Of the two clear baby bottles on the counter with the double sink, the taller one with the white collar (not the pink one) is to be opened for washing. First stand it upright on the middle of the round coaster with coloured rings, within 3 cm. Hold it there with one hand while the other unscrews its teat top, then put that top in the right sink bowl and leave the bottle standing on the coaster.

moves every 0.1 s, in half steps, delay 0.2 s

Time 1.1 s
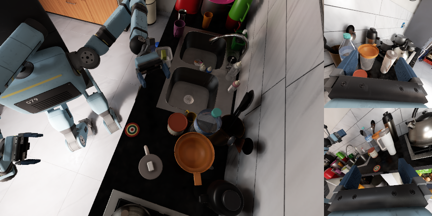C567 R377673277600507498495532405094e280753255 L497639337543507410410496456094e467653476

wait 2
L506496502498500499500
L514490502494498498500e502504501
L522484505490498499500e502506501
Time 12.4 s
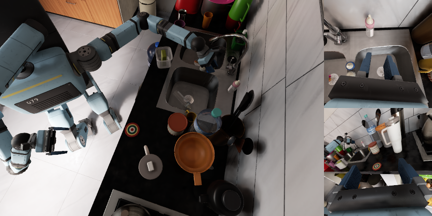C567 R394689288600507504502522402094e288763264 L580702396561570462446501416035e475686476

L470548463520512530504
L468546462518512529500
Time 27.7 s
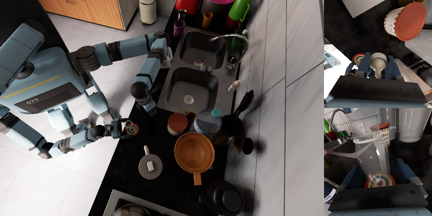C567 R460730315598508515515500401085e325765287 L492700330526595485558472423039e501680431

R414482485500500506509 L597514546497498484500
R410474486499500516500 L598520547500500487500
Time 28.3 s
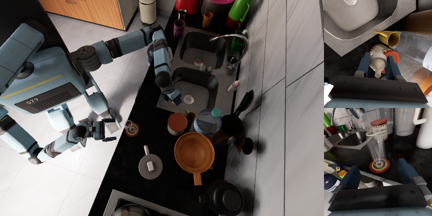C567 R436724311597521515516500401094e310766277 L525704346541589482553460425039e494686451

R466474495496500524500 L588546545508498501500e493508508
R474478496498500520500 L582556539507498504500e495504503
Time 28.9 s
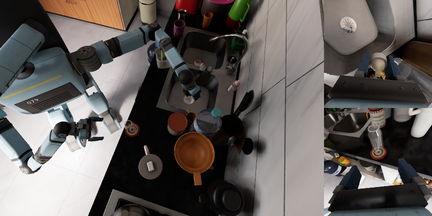C567 R423715309588546514515500401094e312755265 L554720361541591489555466423039e491688455

L527604515506500519500
L518606510506500521500
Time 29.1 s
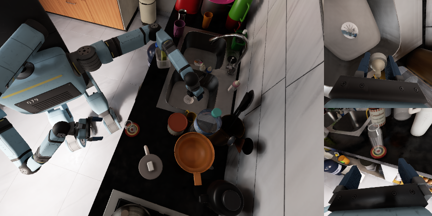C567 R423715309587547514515500401094e313754265 L560730364536593492556471422039e492688454

L510608508503500522500
L506608506503500522500
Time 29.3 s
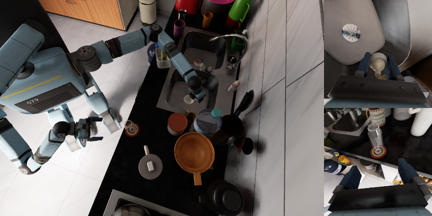C567 R423715309587547514516500401094e313754265 L563742366529596494558478422039e494687451

L508602507505500523500
L506592506505500518500e523506449
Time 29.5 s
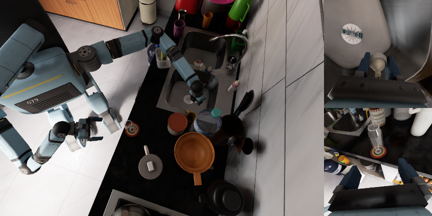C567 R423715309587547514516500401094e313754265 L565754367520598496560484421039e496688447

L503584505504500514500e520504452
L501568503503500511500
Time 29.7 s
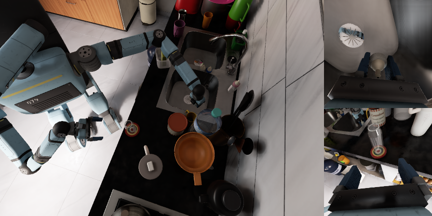C567 R423715309587547514516500401094e313754265 L566766368512599498561491421039e498689441

L500556500501500509500
L497544501500500506500
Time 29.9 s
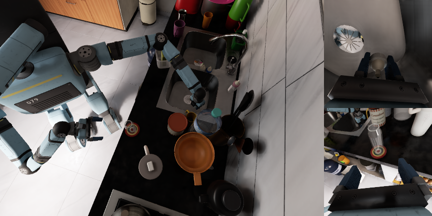C567 R423715309587547514516500401094e312754265 L566775368506600499561496421039e500689435

L500530500501500504500
L500514500
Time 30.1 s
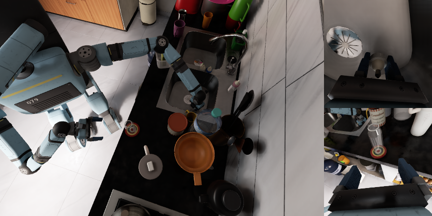C567 R423715309587547514516500401094e313754265 L566782369502600500561499421039e501691431

hold
hold
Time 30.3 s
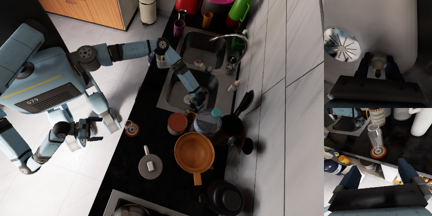C567 R423715309587547514516500401094e313754265 L566786369500600500561500421039e502692429

hold
L500502500500500500531
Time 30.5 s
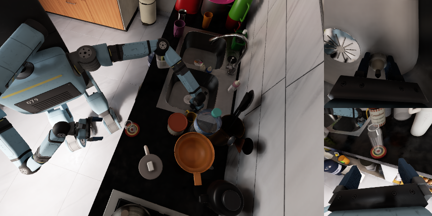C567 R423715309587547514516500401094e313754265 L566786369500600500561500421039e502692429

hold
hold
hold
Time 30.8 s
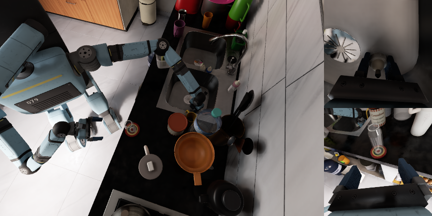C567 R423715309587547514516500401094e313754265 L566786369500600500561500421039e502692429

hold
hold
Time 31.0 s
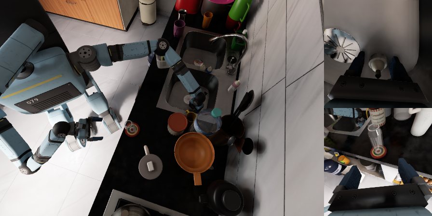C567 R423715309587547514516500401094e313754265 L566786369500600500561500421070e502692429

L500486500500500500504
L500462500
